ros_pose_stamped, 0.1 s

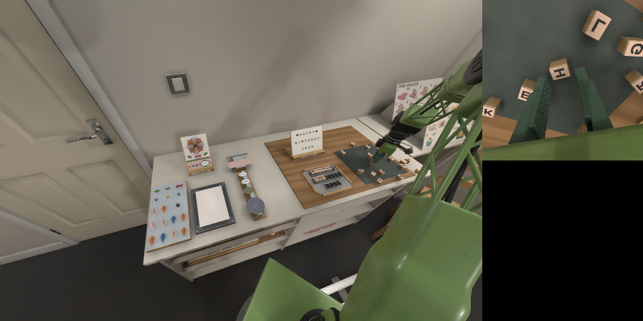R 906 -69 45, 0 0 -100, -100 4 0, 33. Base. Camera 8 236 687, 59 36 -73, 52 -85 0
pose: {position: {x: 0.9057, y: -0.0691, z: 0.0446}, orientation: {x: 0.693, y: -0.721, z: -0.003, w: 0.000}}
gripper: {position: 0.0329}
base: {forward: 0.0000, left: 0.0000, turn_left: 0.000}

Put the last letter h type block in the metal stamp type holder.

pose: {position: {x: 0.9081, y: -0.0711, z: 0.0426}, orientation: {x: 0.699, y: -0.715, z: 0.001, w: 0.001}}
base: {forward: -0.0001, left: 0.0001, turn_left: 0.000}
